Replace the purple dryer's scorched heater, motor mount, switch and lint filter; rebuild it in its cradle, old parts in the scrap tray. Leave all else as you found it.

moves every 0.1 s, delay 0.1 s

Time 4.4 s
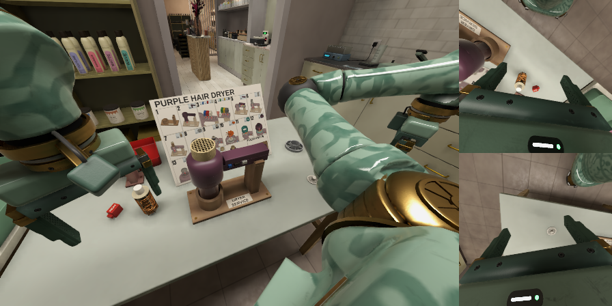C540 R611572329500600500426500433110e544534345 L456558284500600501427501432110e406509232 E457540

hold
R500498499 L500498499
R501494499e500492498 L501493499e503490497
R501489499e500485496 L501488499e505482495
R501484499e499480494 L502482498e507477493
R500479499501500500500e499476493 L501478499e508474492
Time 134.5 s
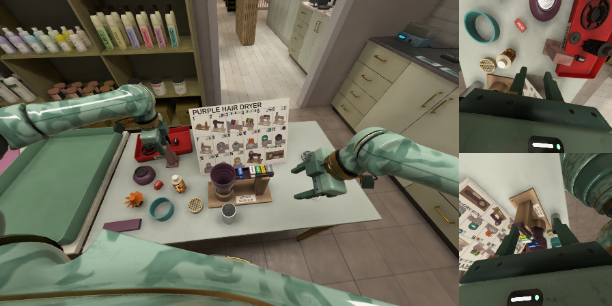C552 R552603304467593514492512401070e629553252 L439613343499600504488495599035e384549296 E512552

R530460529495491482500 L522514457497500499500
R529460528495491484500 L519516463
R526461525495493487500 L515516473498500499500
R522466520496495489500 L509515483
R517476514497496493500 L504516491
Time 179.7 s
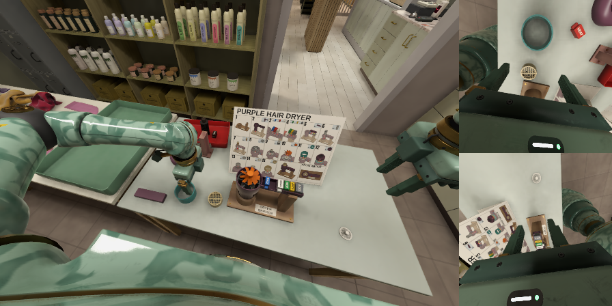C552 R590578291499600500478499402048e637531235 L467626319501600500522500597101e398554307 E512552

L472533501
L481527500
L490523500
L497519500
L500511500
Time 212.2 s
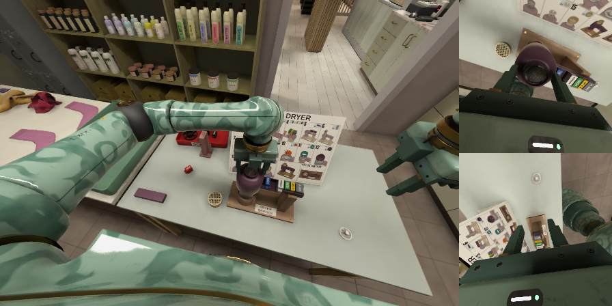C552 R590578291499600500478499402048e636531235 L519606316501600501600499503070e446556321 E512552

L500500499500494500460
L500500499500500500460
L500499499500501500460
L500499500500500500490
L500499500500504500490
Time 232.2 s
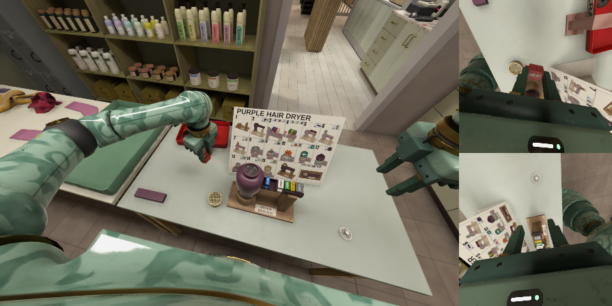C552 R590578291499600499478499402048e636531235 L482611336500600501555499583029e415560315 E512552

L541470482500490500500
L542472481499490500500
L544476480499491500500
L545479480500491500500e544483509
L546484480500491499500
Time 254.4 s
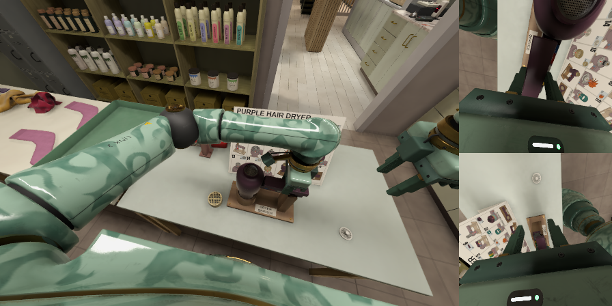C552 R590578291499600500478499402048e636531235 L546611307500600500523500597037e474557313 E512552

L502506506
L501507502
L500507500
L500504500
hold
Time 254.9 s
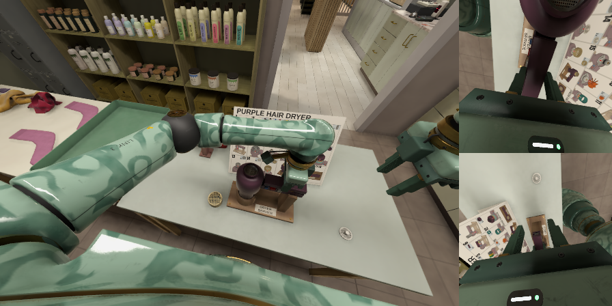C552 R590578291499600500478499402048e636531235 L546614309500600500524500597037e474559313 E512552

hold
L500505499
L499510500
L500512500
L500515500
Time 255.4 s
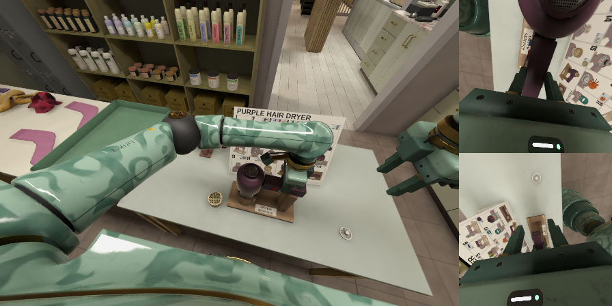C552 R591578291499600500478500402048e637531235 L547615309501600501524499597037e474560313 E512552

L500516500
hold
hold
L499513500
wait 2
L499515500
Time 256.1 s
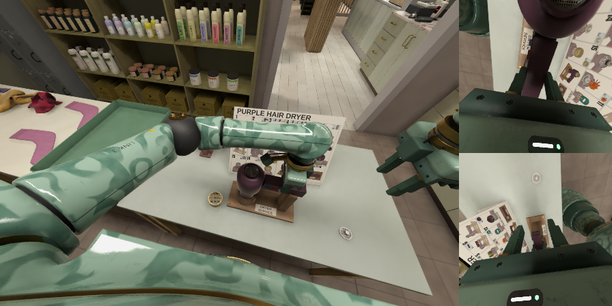C552 R591578291499600500478500402048e637531235 L547616309501600501524499597037e474561313 E512552

L499516500
hold
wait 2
L499507500
L499502500
L499501500
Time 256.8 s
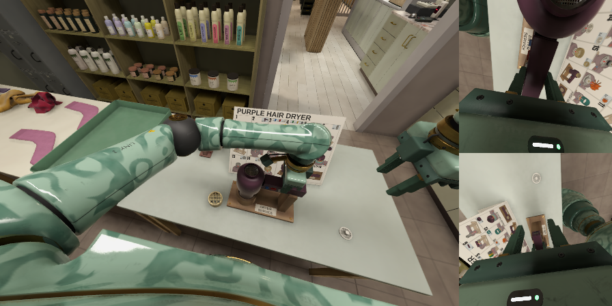C552 R591578291499600500478500402048e637531235 L547617309501600500524499597037e474561312 E512552

L499501500500500500516
hold
hold
hold
hold
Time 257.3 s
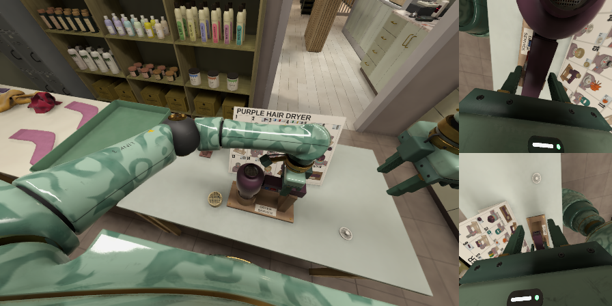C552 R590578291499600500478499402048e636531235 L546617309501600500524500597053e473561312 E512552

hold
R503503498 L500489500
R508509496500500500480 L500480500
R513522494 L498479500e501491503
R517535492 L495482500e497492504
R520544490 L487484501
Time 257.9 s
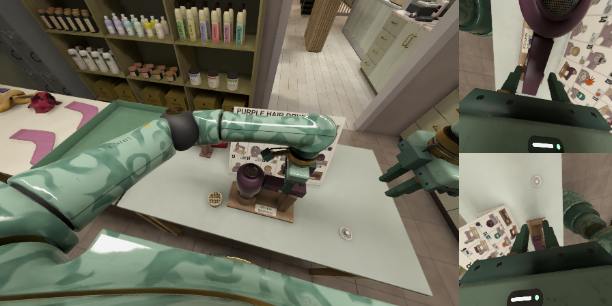C552 R594585289499600499478499402028e637533231 L546610309501600500524499597053e473558313 E512552

R521550490 L477484504
R520552490501500499500 L465482505
R519552491 L456480506
R518552491 L452480506499499501500
R518553491 L450480506e453486510
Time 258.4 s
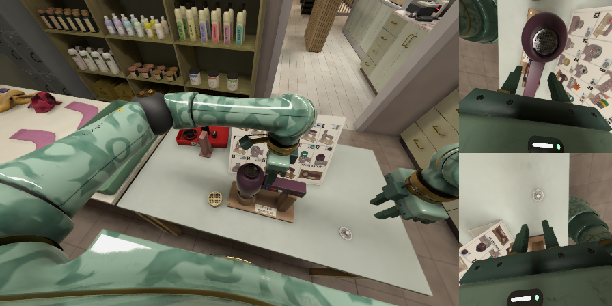C552 R606614284499600500478499403028e638541221 L527599312502600500524499597053e455550321 E512552

R516554493 L449481507e452488506
R513554494501500499500 L449482507e452488502
R510554495 L449482507
R507551496 L449482506
R503542498 L449483506500499501500
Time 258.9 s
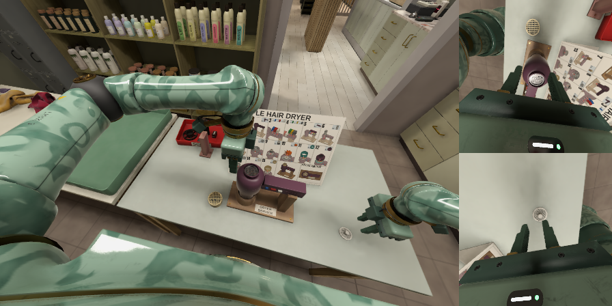C552 R612643282499600500478500403028e637549225 L501590315501600500523499597053e428543322 E512552

R501531500 L449483507
R500517500 L448484507e452491484
L448484507e452493480
R499500500500500499500 L448485507
L449485507
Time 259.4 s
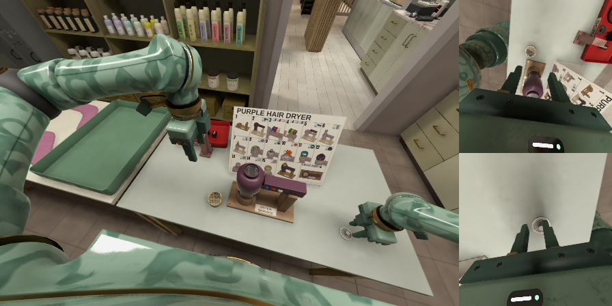C552 R612652281499600500477500403028e636553227 L476581319501600501523499597053e407539315 E512552

L453489506
L459492506
L471497504
L481501502
L491502501
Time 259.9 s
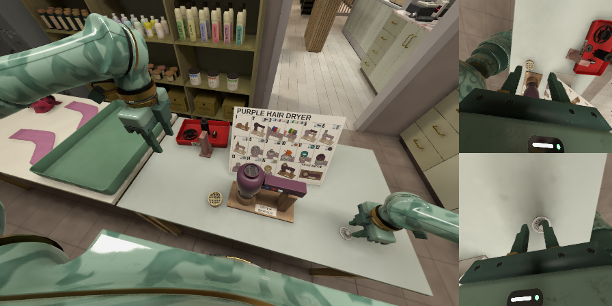C552 R612652281500600500478500403028e636553228 L455577322501600500523499597053e387536301 E512552

L497501500500499500500
hold
hold
R494502497
R489505494
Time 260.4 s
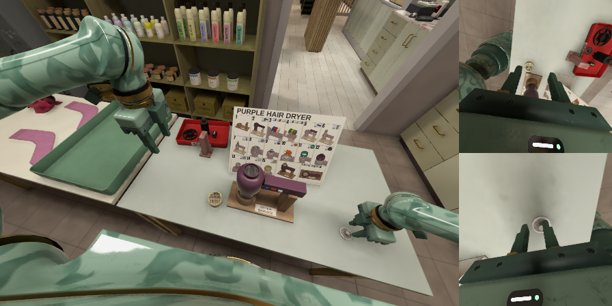C552 R612652281500600500477500403028e636553228 L454578322501600500522500598053e386537300 E512552

R489511494
R494514497
R498510499
hold
R500500499
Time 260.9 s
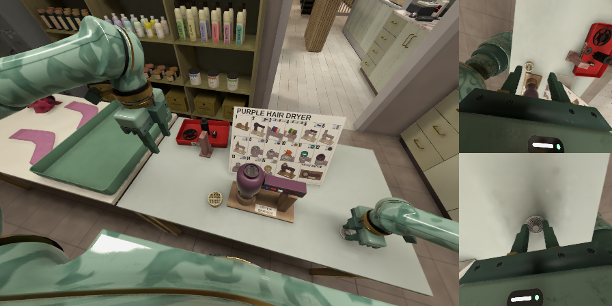C552 R608657280500600500477500403028e635556229 L454578322501600500522500598053e386537300 E512552

R500500499501500500480
hold
R500499500
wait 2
R500500500500500500497
R500500500500500500497
R499500500500500500504
hold
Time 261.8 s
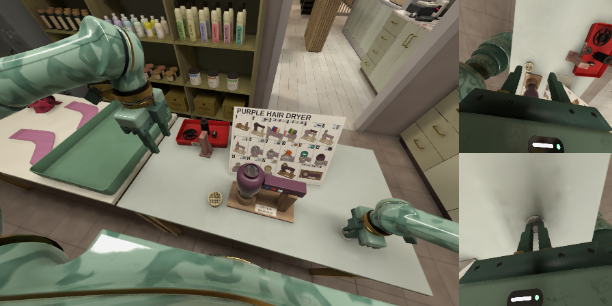C552 R608657280500600501477501403011e635556229 L454578322501600500522500598053e386537300 E512552

hold
hold
R500489499
R499477500
R494466502
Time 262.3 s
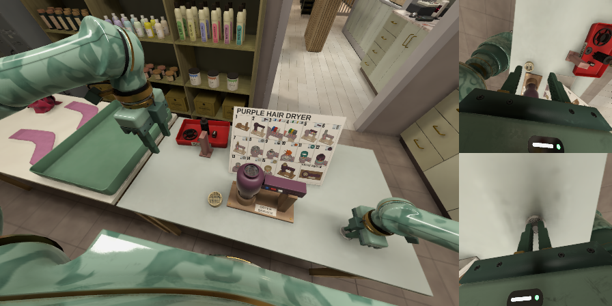C552 R608654279500600501477501403011e635555228 L454578322501600500522500598053e386537300 E512552

R487460505499500501500e503485497
R480458508e502486502
R474457510e501489507
R468458512
R465461514
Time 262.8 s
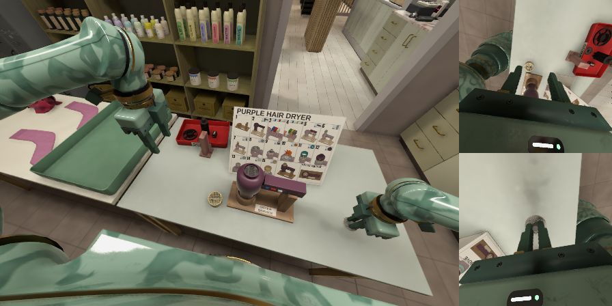C552 R599633283499600501478501403011e637548227 L454578322501600500522500598053e386537300 E512552

R463464515 L500499500
R462466515
R460467516
R459469516500500501500
R458471516
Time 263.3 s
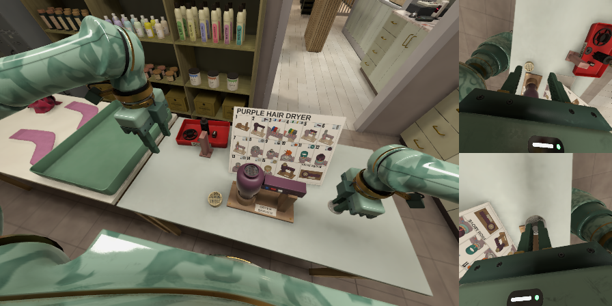C552 R577612292499600501478501402011e633545245 L454578322501600500522500598053e386537300 E512552

R457472516
R456474517
R455476517
R454478517
R454480518
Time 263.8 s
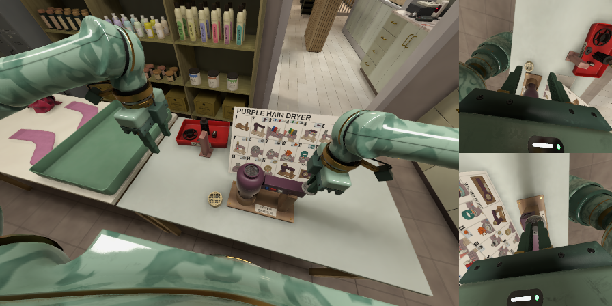C552 R554599300500600500478500402011e620538269 L454578322501600500522500598053e386537300 E512552

R453482518
R453484518
R452487518
R452490518
R458495516
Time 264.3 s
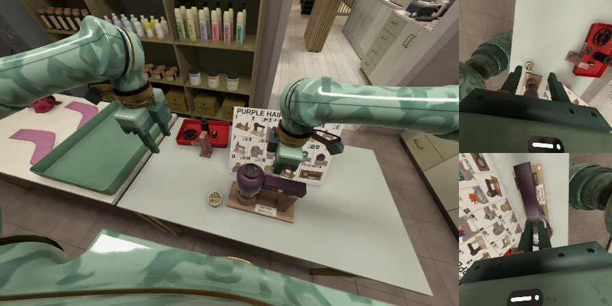C552 R532592309500600500478500402011e603532284 L454578322501600500522500598053e386537300 E512552

R465499514
R477504509
R487508505
R495514502
R500517500
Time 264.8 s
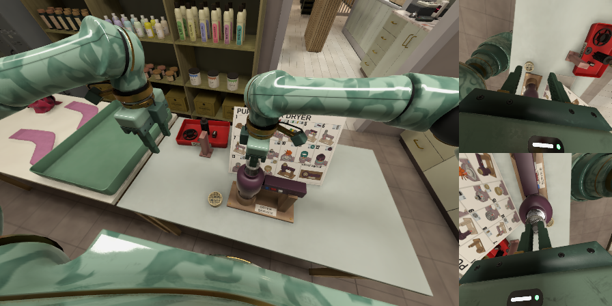C552 R518594314499600500478500402011e587533292 L454578322501600500522499598053e386537300 E512552

R501513500
hold
hold
hold
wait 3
R502504498
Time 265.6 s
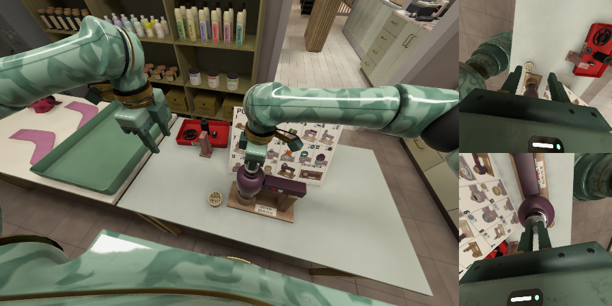C552 R518598314499600500478500402011e588536292 L454578322501600500522500598053e386537300 E512552

R503508496
R502510497499500500500
R500509499
R499506500
hold
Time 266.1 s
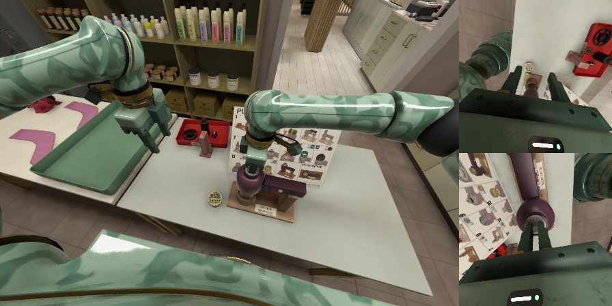C552 R518601314499600500478499402011e588538292 L454578322501600500522499598053e387537300 E512552

R501502499
hold
hold
hold
R501500499500500500511
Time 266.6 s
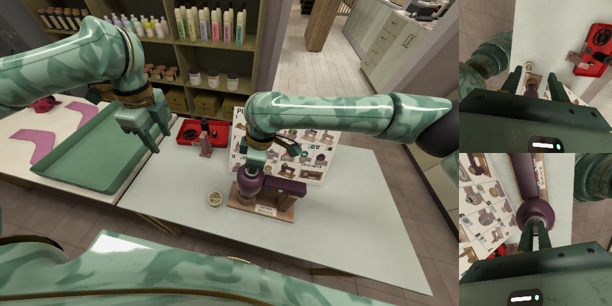C552 R518602314499600500478500402011e588539292 L454578322501600500522500598053e387537300 E512552

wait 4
R500500500
hold
hold
hold
R500491499 L504503498
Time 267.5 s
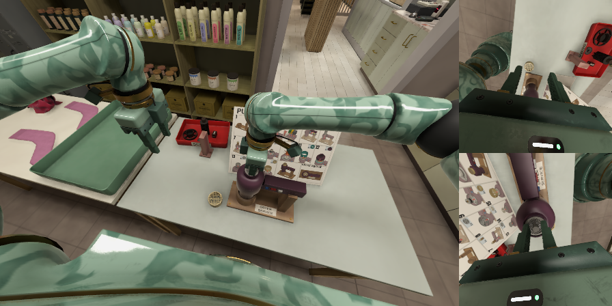C552 R518602314499600500478499402022e588539292 L454578322501600500522500598053e386537300 E512552

R501483499 L508508497500500500522
R505480498 L513519496
R511481497 L518530494
R521478493 L521539493
R531473490 L523544492
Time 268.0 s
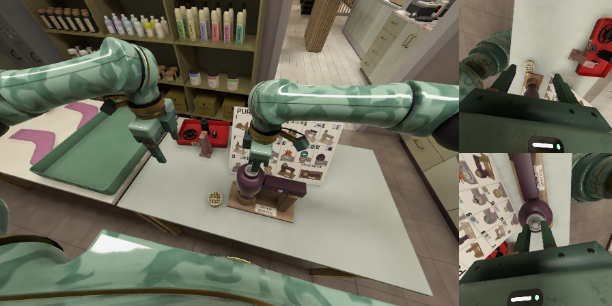C552 R521595313499600500478500402022e591533291 L460586321501600500522500598075e390541304 E512552

R539472487 L524546492e518535508
R543473486 L523546492
R545476485 L523547492
R547479485 L523547493
R548482484 L522547493
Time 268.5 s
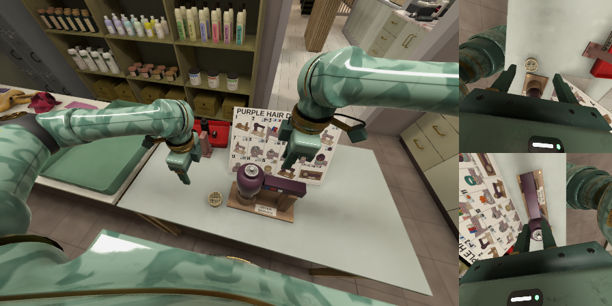C552 R541581307499600500478500402022e609524279 L472610317500600500522500598075e400558308 E512552

R549484483 L522547493
R550488483 L521547493
R551491484 L519545494
R551495484 L516540495
R550499483 L512534497
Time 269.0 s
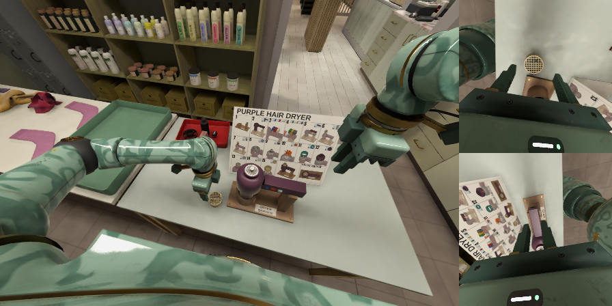C552 R567574299499600500478500402022e627523257 L483635313500600500522500598075e411574306 E512552

R547504484 L506527498
R540508486 L502521499
R529511491 L500512500
R517511495
R508507497
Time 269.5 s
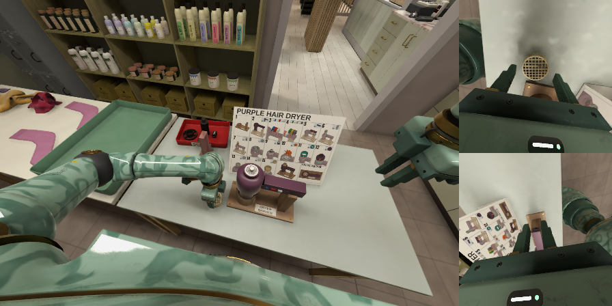C552 R588576292499600500478500402022e636529236 L486649312500600500522500597075e415582303 E512552

hold
hold
hold
L499508500
L498516500
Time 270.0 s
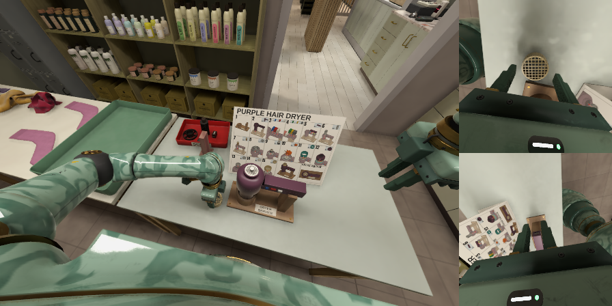C552 R590578291500600500478500402022e636530234 L486650312500600500522500598075e415582303 E512552

L498519499
L499518499
L500511499
hold
L499500500
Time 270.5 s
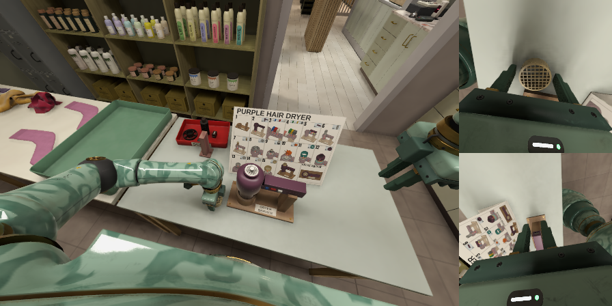C552 R590578291500600500478500402022e636530234 L486657312500600500522500598075e416585301 E512552

L499500500501500500460
L500500500500500500460
L500499500500500500460
L500499500500500500490
L500499500500500500490
L500500499500500500490
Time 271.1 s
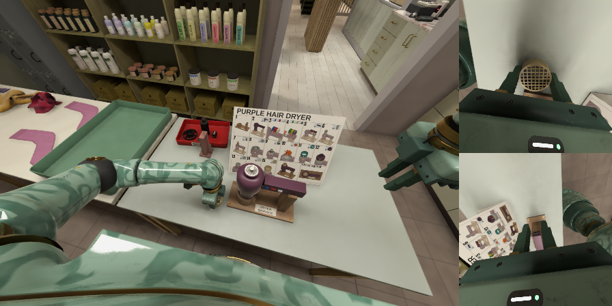C552 R590578291500600500478500402022e636530234 L486657312500600501522499598057e416585301 E512552

hold
hold
L500499500
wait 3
L499489500500498500500
L499476500500495500500
L500462500500485500500
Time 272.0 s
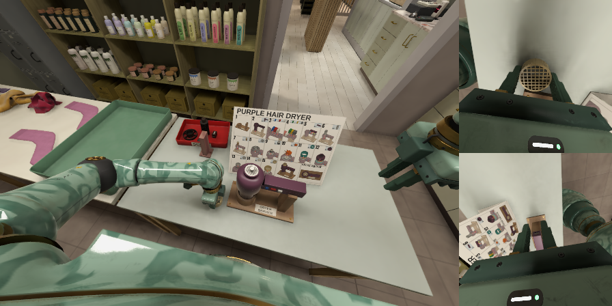C552 R590578291500600500478500402022e636530234 L485656312500600501521499598057e416585301 E512552

L502453500500475500500
L503448500499467500500
L504448500499461500500
L506450500499458500500
L507452501499457501500
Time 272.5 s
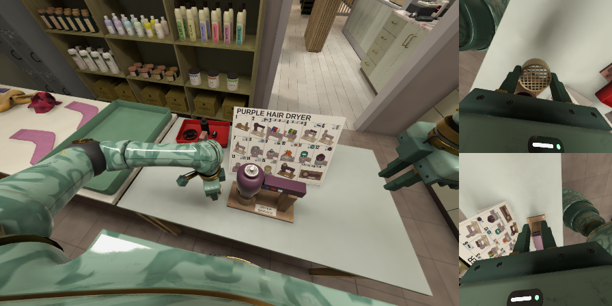C552 R590578291500600500478500402022e636530234 L487629312501600502466499594057e415571310 E512552

L509454501499457501500
L512456501499456500500e513466518
L515458502499457500500e516465516
L518458502499457500500e520460516
L523459503500456500500e524459514
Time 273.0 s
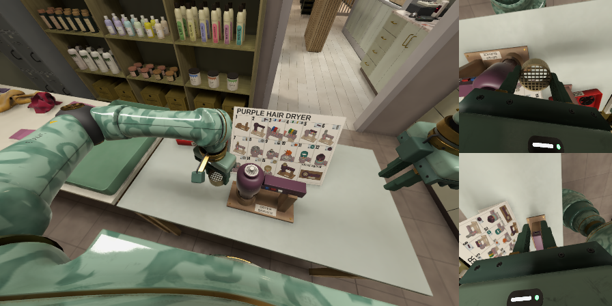C552 R590578291500600500478500402022e636530234 L492608313501600501413500549057e420556318 E512552

L528462503500457500500
L534464504500459500500
L538469504500462499500
L537479504500471499500
L531489504500480499500
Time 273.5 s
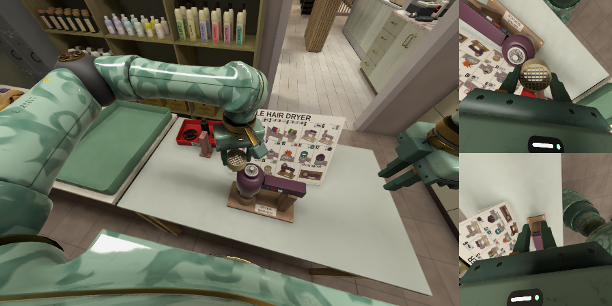C552 R590578291500600500478500402022e636530235 L511587315500600501405501470057e440531323 E512552

L520499503500488499500e519499500
L511506501500493499500e511506500
L504513500e503512501
L501517500
L499513500
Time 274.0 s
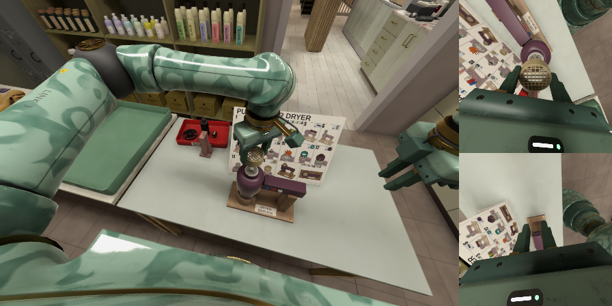C552 R590578291500600500478500402022e636530234 L519588316501600501411501454057e446532323 E512552

hold
hold
hold
hold
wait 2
L501508497
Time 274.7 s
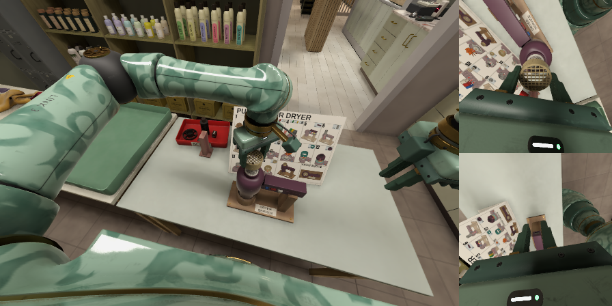C552 R590578291500600500478500402022e636530234 L518591316501600501411501455057e446534323 E512552

L502517496
L502521496
L501519498
L500515499500500499500
L499510500
